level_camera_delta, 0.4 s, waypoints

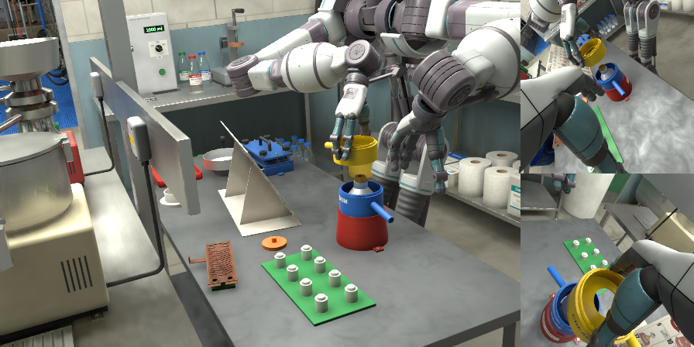R 220 445 1403, 1 100 -1, -60 0 -80, 119, tips 21 -22 149, 30 127 154, 6 119 155. L 301 412 1057, 0 100 0, 24 0 -97, 119, tips 21 22 147, 30 -137 149, 5 -138 150. Base. Camera 716, -3 34 94, 100 9 0

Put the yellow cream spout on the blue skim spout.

R508519470500509500490t501531508i499484504m501493500 L500500500t500500500i500500500m500500500 B500500500
